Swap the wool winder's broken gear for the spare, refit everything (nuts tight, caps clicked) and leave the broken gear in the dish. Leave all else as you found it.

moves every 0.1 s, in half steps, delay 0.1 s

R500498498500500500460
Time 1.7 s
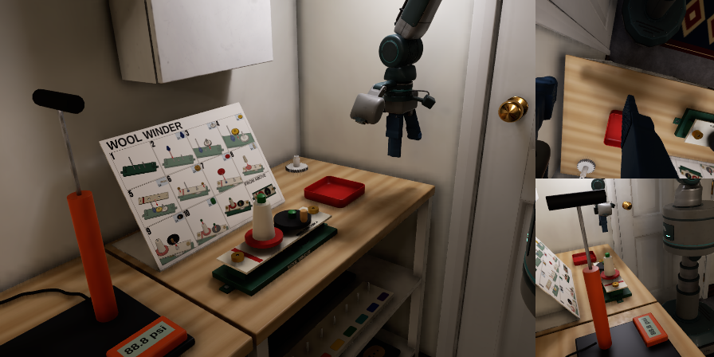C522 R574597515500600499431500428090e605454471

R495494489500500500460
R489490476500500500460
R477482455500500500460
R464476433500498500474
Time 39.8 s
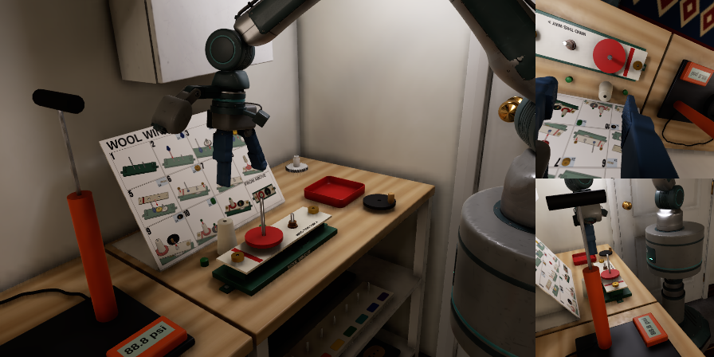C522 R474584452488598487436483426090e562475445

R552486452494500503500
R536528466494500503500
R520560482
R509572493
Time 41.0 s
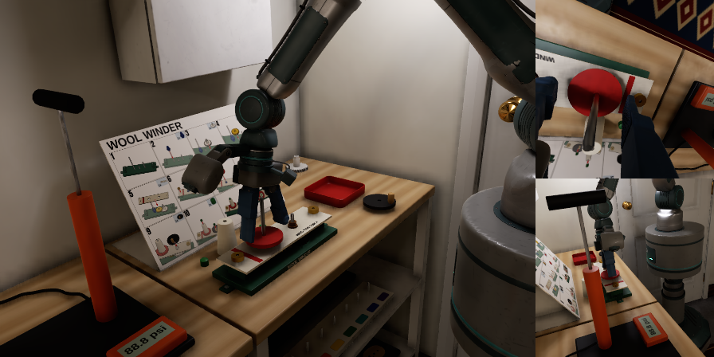C522 R483613442486597483436478426090e557479443

R504514502
R505504505
hold
hold
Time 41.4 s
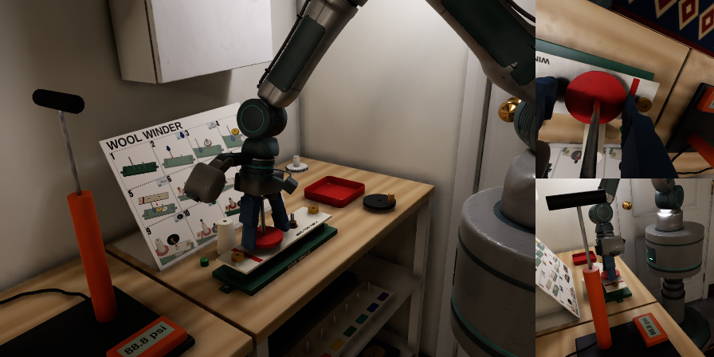C522 R484616443485597483436477426090e555481444

hold
R504496500500500500471
hold
hold
hold
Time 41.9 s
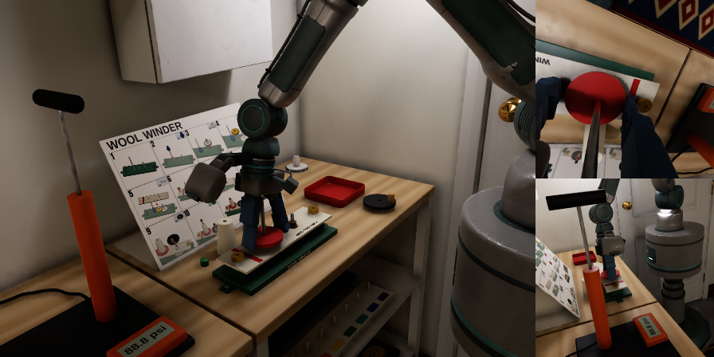C522 R484616443485597483436477427080e555481444

hold
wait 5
R502482500
R502462500
R502436500
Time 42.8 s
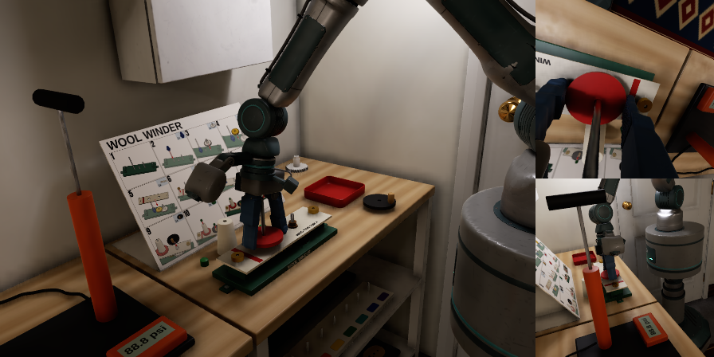C522 R484616443485597483436477427079e555480444

R504418500
R502408500
R504406500
R504406500
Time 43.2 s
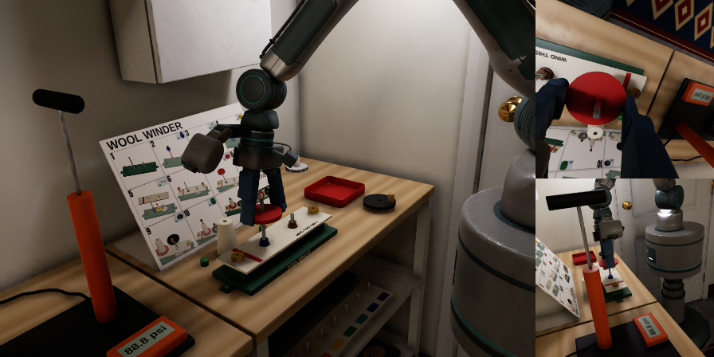C522 R484601443485597483436477427079e564473442

R506408503
R522424519
R542444535
R566472556
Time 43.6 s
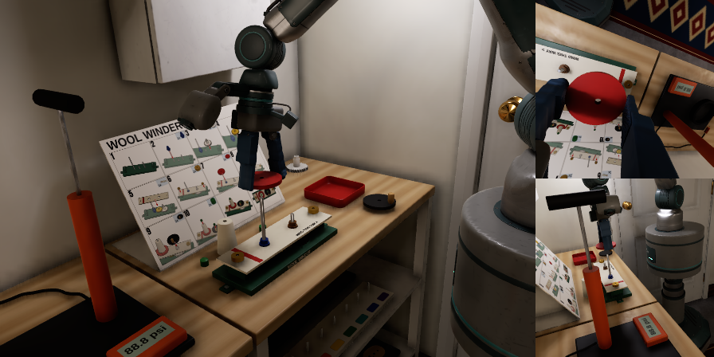C522 R485583444485597483436478427079e573467441

R582494568
R588516573
R586528573
R584538571
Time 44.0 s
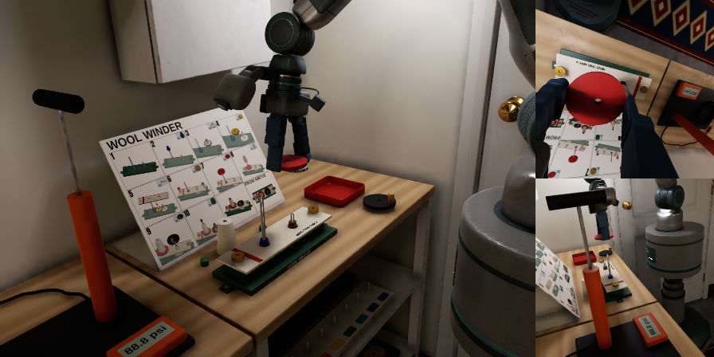C522 R500581457484597482436476427079e584463445

R582544570
R580552568
R577558564
R571568561
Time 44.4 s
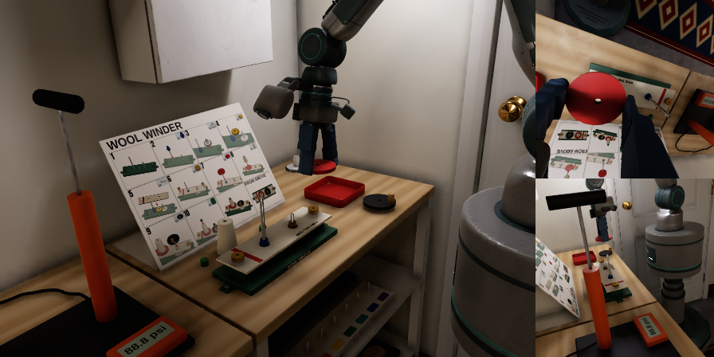C522 R517590471485597482436476427079e588462451

R566574556
R559584549
R550592540
R535596528
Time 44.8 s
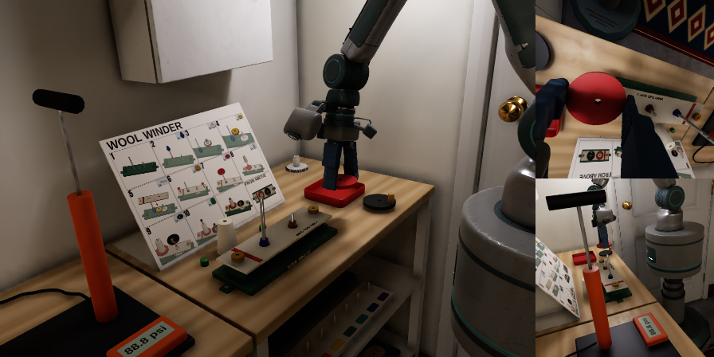C522 R530605483485597482436476427079e585466461

R522592517
R511572507
R506550501
R502530498
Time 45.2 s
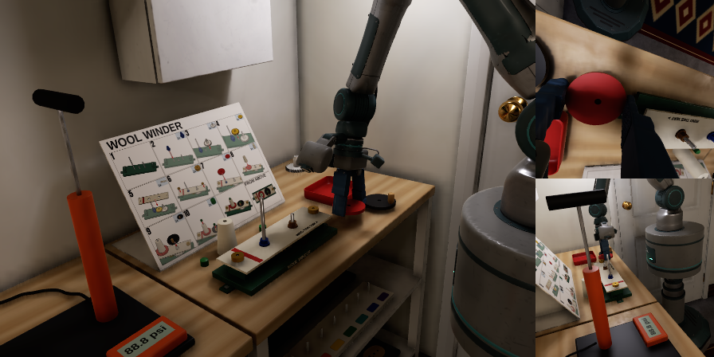C522 R535624487485597482436477427079e576475472

R502518498
R500508498
hold
R500500498
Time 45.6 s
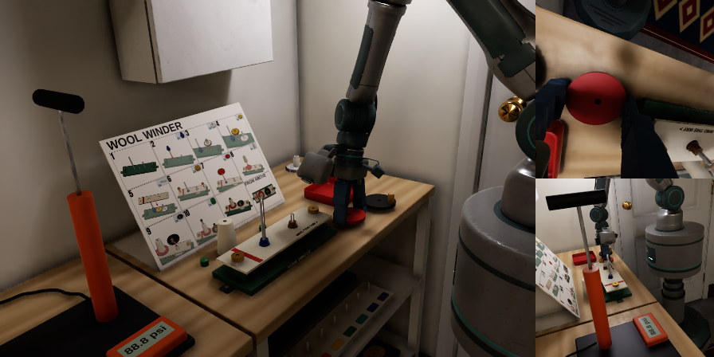C522 R535629487485597483436478427079e573478474

hold
R502498500500500500500
hold
hold
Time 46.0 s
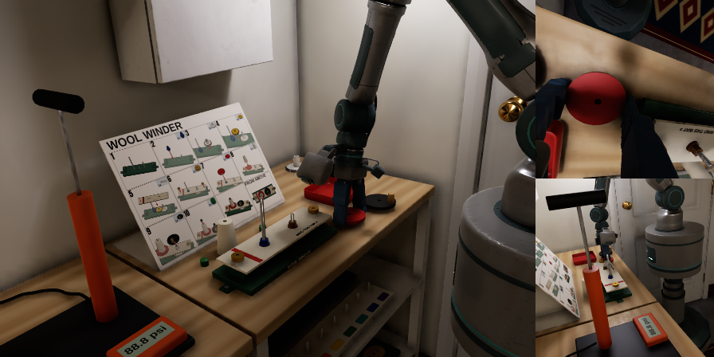C522 R535629487486598483436478426079e573478474

R500498498
R500498498500500500511
hold
hold
hold
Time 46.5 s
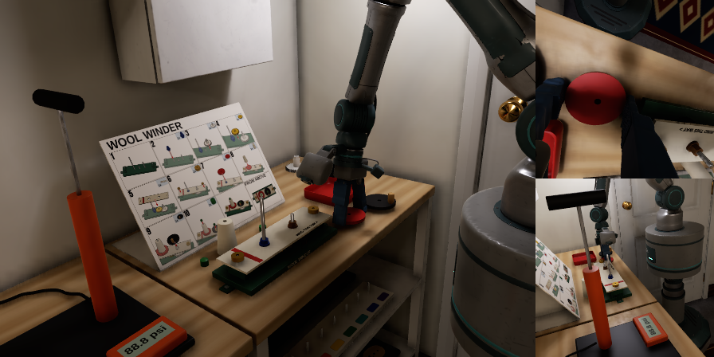C522 R535629487486598483436478426089e573478474

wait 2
R500496498
R498490496500500502500
R497482494
R500470496
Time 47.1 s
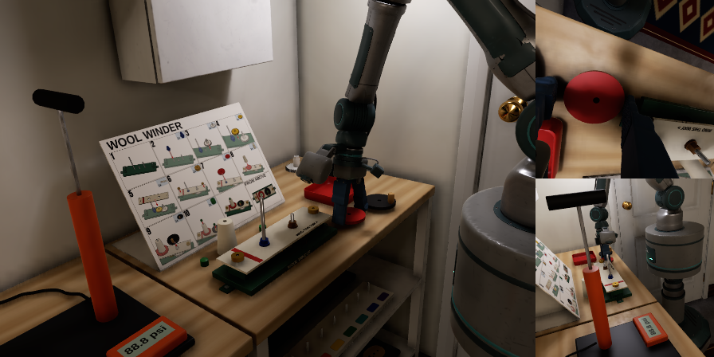C522 R535628487485597483436477426090e573477474

R502460498500502500460
R500456500500524498460
R494458501500550498460
R490462501500570498460
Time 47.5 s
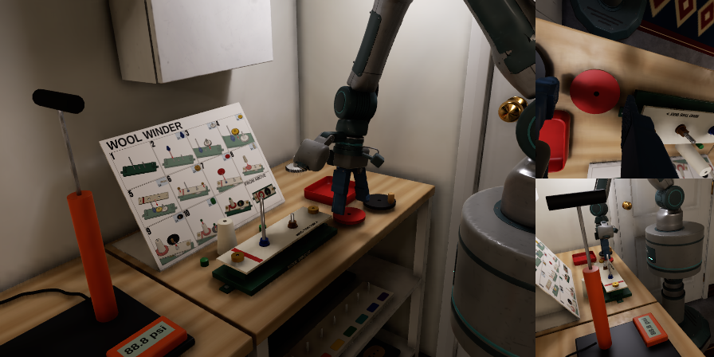C522 R534620486484598485428478434080e577473470

R486466502502578498465
R484472500502580496500
R484476502500580496500
R482478502500578498500
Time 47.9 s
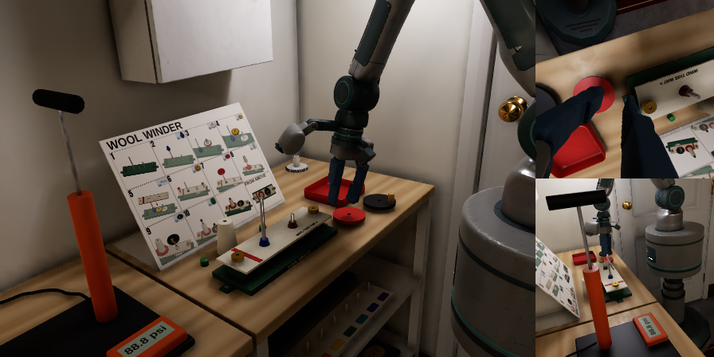C522 R531614487481598496404481481034e581468463

R482480502500576498500
R482480502500576496500
R482482502498578496500
R480486502498578498500
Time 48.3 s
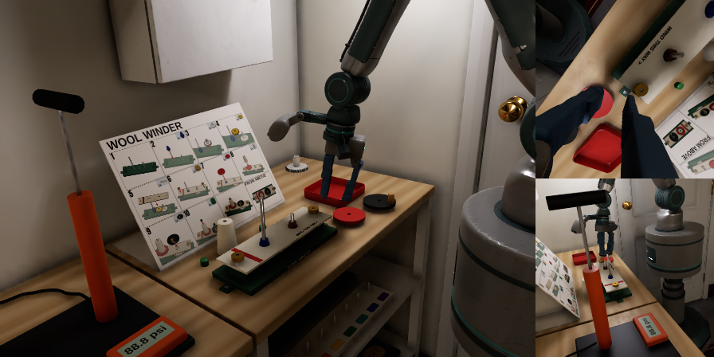C522 R527611488485599505407484534034e581466458

R478488499498580498500
R476488499498578498500
R474490501498576498500
R476498501498566498500
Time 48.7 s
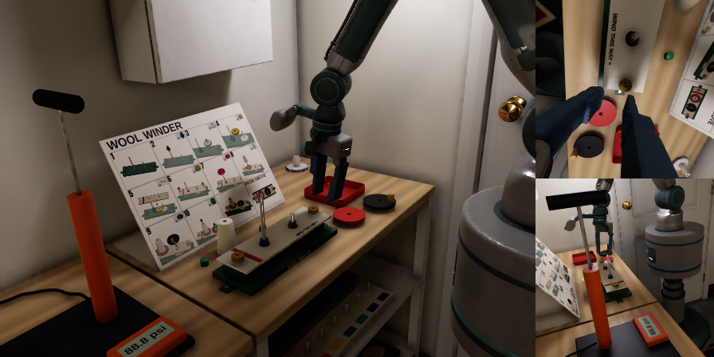C522 R522608488491599511439486578034e579467455

R480506500498554500500
R488524499498534500500
R496544500
R500550500
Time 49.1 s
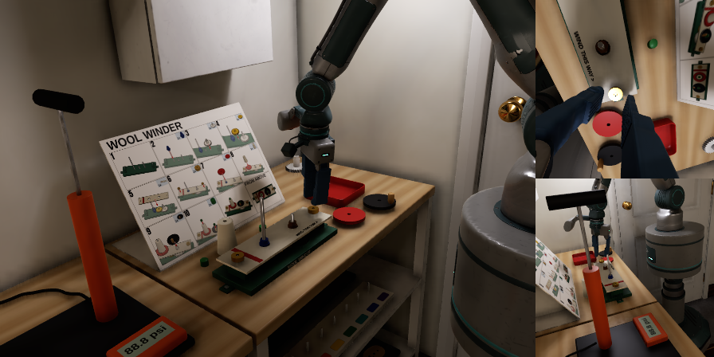C522 R518612488496599511467488594034e573470456

R502538500500500500500
R502520496
R505506495500500502478
hold
